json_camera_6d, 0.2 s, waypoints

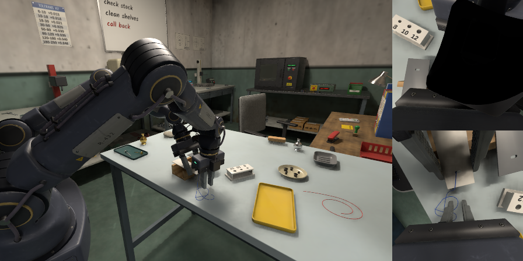R 40 191 697, -2 93 37, 81 -20 55, 20. L -4 153 756, 37 93 -7, -71 23 -67, 50. Base. Camera 425, -2 -95 -31
{"right": {"position": [0.040, 0.191, 0.697], "rotation": [-0.589, -0.312, 0.745, 0.807, -0.201, 0.555], "gripper": 0.020}, "left": {"position": [-0.004, 0.153, 0.756], "rotation": [0.603, -0.294, -0.741, -0.709, 0.228, -0.668], "gripper": 0.050}, "base": [0.000, 0.000, 0.000]}

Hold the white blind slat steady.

{"right": {"position": [0.040, 0.196, 0.698], "rotation": [-0.589, -0.311, 0.746, 0.808, -0.201, 0.554], "gripper": 0.020}, "left": {"position": [-0.004, 0.153, 0.756], "rotation": [0.603, -0.294, -0.741, -0.709, 0.228, -0.668], "gripper": 0.045}, "base": [0.000, 0.000, 0.000]}
